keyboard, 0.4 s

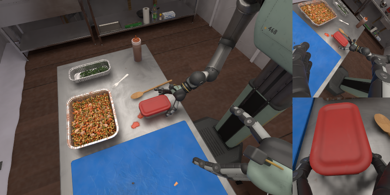R 68 739 473, -74 62 -27, -34 1 94, 103, tips 0 -63 145, 23 102 129, 0 58 147, -23 102 129. L 161 354 131, -43 60 67, 54 -43 72, 126, tips 0 76 145, 23 -74 147, 0 -74 147, -23 -74 147. Camera 772, -3 81 58, 100 4 0

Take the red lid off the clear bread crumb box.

R> x12 thumb 0 4 0 middle 0 -7 0
